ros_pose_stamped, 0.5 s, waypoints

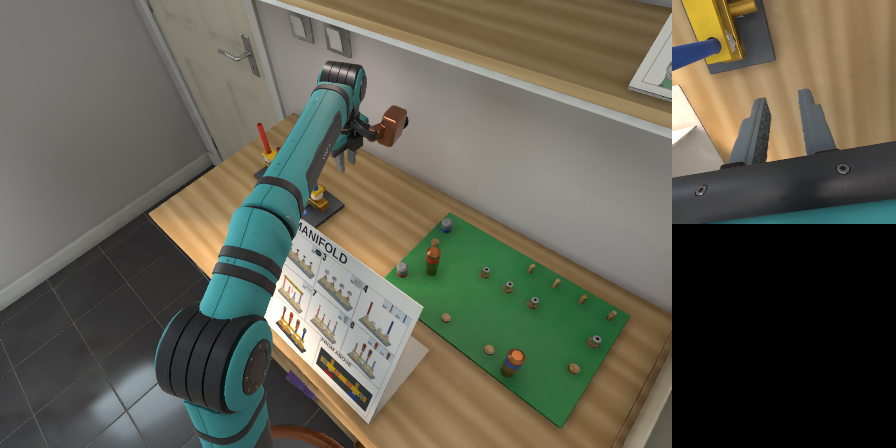R 686 411 167, -1 9 -100, 100 4 -1, 26. Base. Camera 269 -177 833, 32 54 -78, 76 -64 -13
pose: {position: {x: 0.6858, y: 0.4110, z: 0.1670}, orientation: {x: -0.692, y: -0.720, z: -0.031, w: 0.036}}
gripper: {position: 0.0263}
base: {forward: 0.0000, left: 0.0000, turn_left: 0.000}

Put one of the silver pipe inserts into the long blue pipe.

pose: {position: {x: 0.7248, y: 0.2016, z: 0.1293}, orientation: {x: -0.693, y: -0.721, z: -0.002, w: 0.001}}
